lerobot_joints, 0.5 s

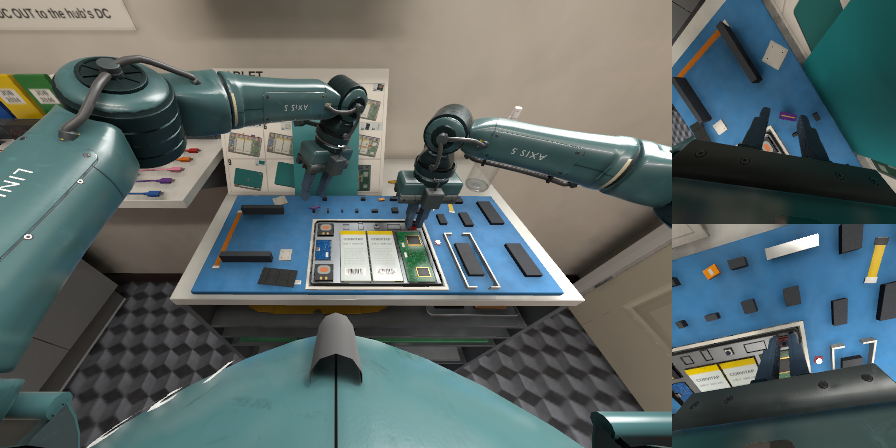R joints 91 42 -90 101 -90 90 -121, 465 -175 31, 1 1 -100, 0 -100 -1, 13. L joints 103 1 -110 59 -77 99 96, 531 54 63, -6 34 -94, 66 -70 -29, 39. Torso joints 259. Base. Head 0 46. Camera 110 0 389, 70 0 -72, 0 -100 0
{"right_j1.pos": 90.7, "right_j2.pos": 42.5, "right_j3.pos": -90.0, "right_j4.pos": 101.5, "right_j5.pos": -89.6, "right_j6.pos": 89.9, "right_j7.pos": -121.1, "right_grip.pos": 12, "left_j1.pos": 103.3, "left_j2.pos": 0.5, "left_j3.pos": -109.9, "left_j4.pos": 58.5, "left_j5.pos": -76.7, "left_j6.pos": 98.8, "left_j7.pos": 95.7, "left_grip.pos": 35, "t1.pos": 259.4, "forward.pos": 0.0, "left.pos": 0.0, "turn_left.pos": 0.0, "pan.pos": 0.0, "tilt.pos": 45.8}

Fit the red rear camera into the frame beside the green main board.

{"right_j1.pos": 90.3, "right_j2.pos": 42.4, "right_j3.pos": -90.2, "right_j4.pos": 101.5, "right_j5.pos": -89.9, "right_j6.pos": 89.6, "right_j7.pos": -121.1, "right_grip.pos": 26, "left_j1.pos": 103.3, "left_j2.pos": 0.5, "left_j3.pos": -109.9, "left_j4.pos": 58.5, "left_j5.pos": -76.7, "left_j6.pos": 98.8, "left_j7.pos": 95.6, "left_grip.pos": 35, "t1.pos": 259.4, "forward.pos": 0.2, "left.pos": 0.0, "turn_left.pos": 0.0, "pan.pos": 0.0, "tilt.pos": 45.7}
